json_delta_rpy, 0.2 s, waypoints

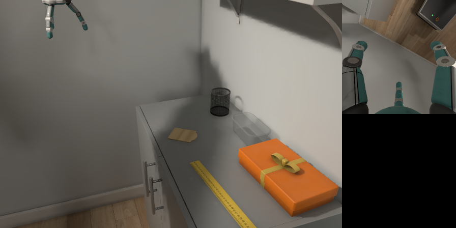R 612 -381 1174, 0 0 -100, 0 100 0, 142, tips 0 -82 147, 71 41 147, -71 41 147. Camera -597 -445 1430, 84 -24 -48, -29 -96 -3

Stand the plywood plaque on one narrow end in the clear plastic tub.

{}
